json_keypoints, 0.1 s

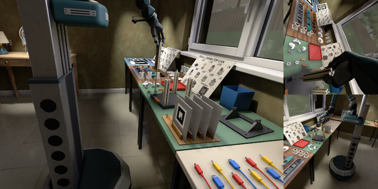R 450 133 1056, 19 -21 -96, 77 63 2, 18, tips 15 31 124, 23 64 125, 6 64 125. Base. Camera 167 -769 1095, 19 91 -36, 98 -19 5
{"arm": {"points": [426.1, 158.4, 1171.4, 434.8, 121.1, 1056.1, 464.2, 145.2, 1056.8], "thumb": [15.0, 30.8, 123.9], "index": [23.4, 63.6, 125.1], "middle": [5.6, 64.2, 124.9]}, "base": [0.0, 0.0, 0.000]}

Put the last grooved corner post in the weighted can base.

{"arm": {"points": [424.1, 157.4, 1167.1, 440.1, 125.3, 1052.0, 458.0, 140.0, 1052.7], "thumb": [17.0, 52.3, 116.0], "index": [22.5, 51.9, 121.4], "middle": [5.3, 53.7, 120.9]}, "base": [-0.1, 0.0, 0.000]}
